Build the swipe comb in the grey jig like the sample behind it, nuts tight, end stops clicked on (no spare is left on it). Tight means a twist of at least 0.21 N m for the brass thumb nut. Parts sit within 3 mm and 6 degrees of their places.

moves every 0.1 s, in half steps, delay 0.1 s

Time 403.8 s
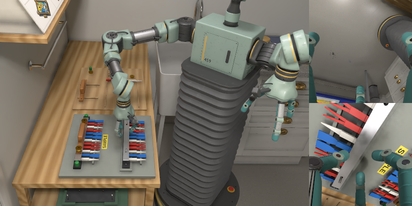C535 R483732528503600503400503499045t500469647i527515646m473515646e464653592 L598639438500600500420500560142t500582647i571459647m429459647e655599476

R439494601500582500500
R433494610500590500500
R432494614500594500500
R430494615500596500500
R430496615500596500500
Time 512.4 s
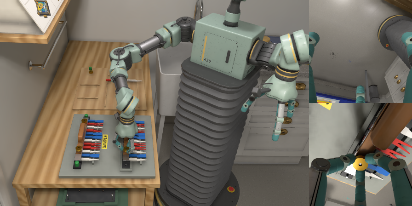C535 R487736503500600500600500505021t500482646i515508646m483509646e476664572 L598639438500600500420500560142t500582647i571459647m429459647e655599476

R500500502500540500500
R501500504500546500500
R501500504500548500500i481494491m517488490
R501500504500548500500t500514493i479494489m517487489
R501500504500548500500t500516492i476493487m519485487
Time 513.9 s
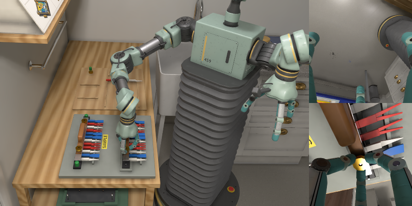C535 R487737503500600500569500427020t500482645i516507646m485510646e477669572 L598639438500600500420500560142t500582647i571459647m429459647e655599476

hold
hold
Ri472493484
hold
hold
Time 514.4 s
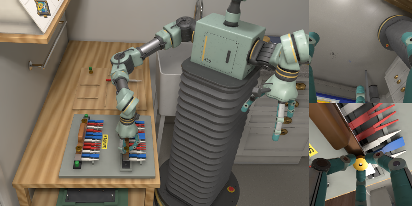C535 R487737503500600500557500418020t500483645i516508646m484510646e477670572 L599639438500600500420500560142t500582647i571459647m429459647e655599476

Rt500509496i486495494m512490494
Rt500499500i500499500m501500500
Rt500499500i501500500m499501500
Rt500498500i501501500m498501500
hold
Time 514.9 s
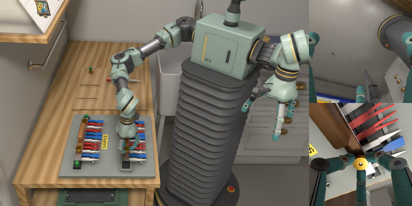C535 R487737503500600500557500418025t500480646i519508647m483512646e477670572 L599639438500600500420500560142t500582647i571459647m429459647e655599476

hold
R501498504500480500500
R501496504500442500500t500501500i499501499
R501494504500406500500
R500494502500384500500
R500494502500376500500
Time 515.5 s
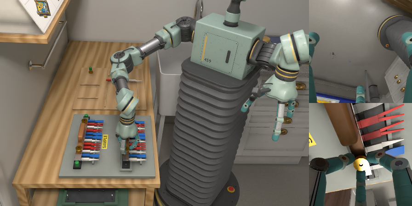C535 R487737503500600500578500438026t500480646i518510646m482511647e477669572 L598639438500600500420500560142t500582647i571459647m429459647e655599476

R500496502500374500500m501500499
R501496504500394500500i500499500
R501496504500428500500
hold
Rt500500499
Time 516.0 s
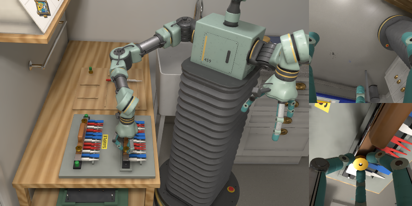C535 R487736503500600500600500501026t500480646i519509646m482511646e476664571 L598639438500600500420500560142t500582647i571459647m429459647e655599476

hold
hold
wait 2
R500498502498502500500t500497501i497500501m499500501
hold
Ri496499500
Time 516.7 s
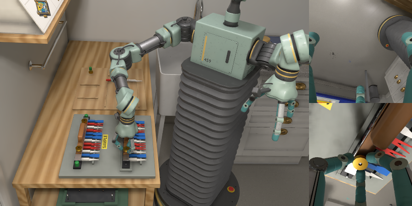C535 R487736503500600500600500505027t500478646i518509647m481511646e476663571 L598639438500600500420500560142t500582647i571459647m429459647e655599476

Rt500500501i498499499m501499499
Rt500508497i489494494m511494495
Rt500516493i480489488m520488489
Rt500518491i475486484m524486485
Rt500514493i479488487m520489488
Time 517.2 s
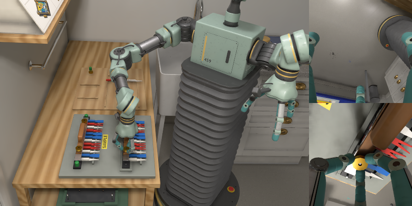C535 R487736503500600500600500504021t500481645i515508646m483509645e476664572 L599639438500600500420500560142t500582647i571459647m429459647e655599476

Rt500511495i482490489m517491490
Rt500513494i479489488m520490489
Rt500515493i477488486m522488487
Rt500516492i476488484m523488486
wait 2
R500496502500514500500
R500498502500528498500
R500498502500540498500
R500498502500546500500
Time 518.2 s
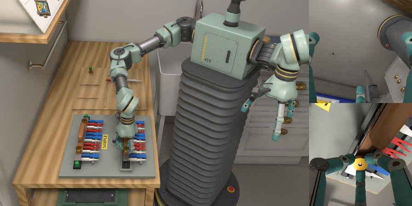C535 R487737503500600500600500499021t500481645i515507646m484510645e476664572 L598639438500600500420500560142t500582647i571459647m429459647e655599476

R500498502500548500500
R500498502500550500500i474491484m521485486
R500498502500548500500
R500498502500548500500i472494484m519483486
R498498502500548500500
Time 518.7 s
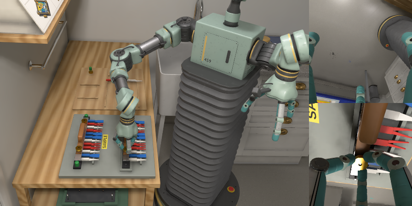C535 R487737502500600500595500469020t500482645i517504645m486512645e476666572 L599639438500600500420500560142t500582647i571459647m429459647e655599476

R498498502500550500500
R498498502500550500500t500514493i471496484m518482486
R498498502500548500500
R499498504500548500500
R498498502500548500500i471496484m518481486
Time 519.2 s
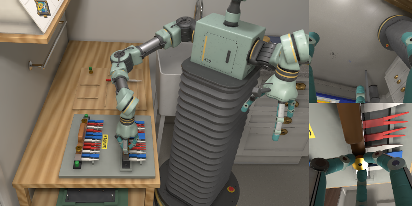C535 R487737502500600500581500441020t500482645i516505645m486512645e477668572 L599639438500600500420500560142t500582647i571459647m429459647e655599476

R498498502498550500500
R498498502500546500500
R499498504500534500500i471497484m518481486
R498498502500520500500
Rt501514493i470498484
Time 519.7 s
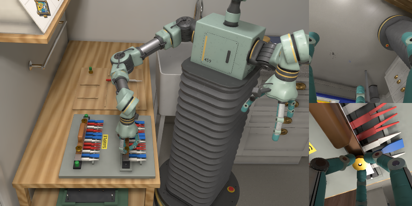C535 R488737502500600500560500420020t500482645i516506645m485511645e477669572 L599639438500600500420500560142t500582647i571459647m429459647e655599476

hold
Rt501514493m518480485
hold
Rt501511495i477495488m516487490
Rt500504498i492499497m505495497
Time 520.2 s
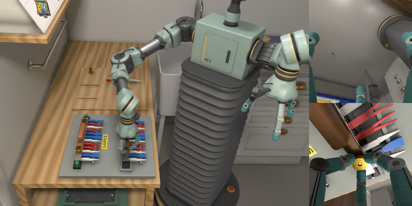C535 R488737502500600500557500418020t500482645i516506646m485511645e477670572 L599639438500600500420500560142t500582647i571459647m429459647e655599476

R499498504500494500500t500499500i501500500m500501500
R499496504500462500500t500499500i501501500m499500500
R499494504500426500500
R501494504500394500500
R500496502498380500500
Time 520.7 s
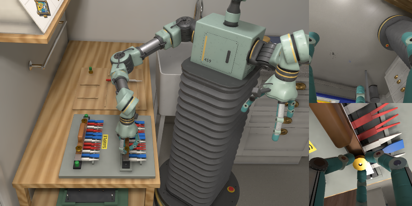C535 R487736503500600500567500426025t500480645i518507646m483512646e477669572 L598639438500600500420500560142t500582647i571459647m429459647e655599476

R500496502498374500500i498499499
R501498504500380500500m502500499
R499496504500410500500
R498496502500446500500i498497499
R500496502t500501499
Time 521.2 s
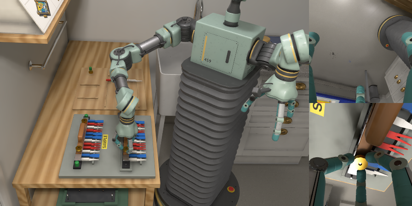C535 R487736503500600500600500493025t500479645i518508646m483512645e476664572 L599639438500600500420500560142t500582647i571459647m429459647e655599476

hold
Ri498497499m502500500
hold
Ri497497499m503500500
Rt500502499m503500499
Rt500500501i495500498m503497499
Rt500507498i486495493m511492494
Rt500514494i478490487m520487488
Rt500516492i476488485m523486486
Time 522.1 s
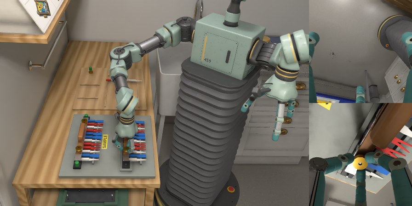C535 R487736503500600500600500503022t500480645i516507645m484510645e476663571 L598639438500600500420500560142t500582647i571459647m429459647e655599476

Rm522487486
hold
hold
R500498502500514502500m523488486
R500500502500528502500
R500500502500540500500
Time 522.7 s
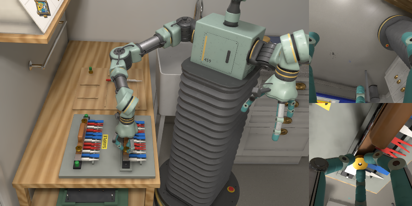C535 R487736503500600500600500501021t500481644i516506645m484510645e476663571 L598639438500600500420500560142t500582647i571459647m429459647e655599476

R500500502500544500500
R501500504500546500500
R501500504500548500500i475492486m519485487
R499500504500548500500
R499500504500548500500e508522499
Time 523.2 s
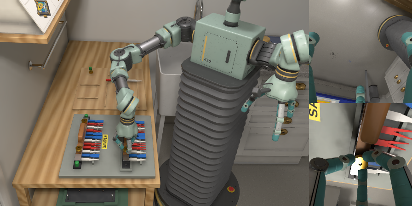C535 R487736502500600500596500472020t500481644i518502645m487512645e476665571 L599639438500600500420500560142t500582647i571459647m429459647e655599476

R499498504500548500500i474496486m517482487
R501498504500548500500
R501498504500550500500t500514493i473499487m515479487
R501498504500548500500
R500498502498540500500
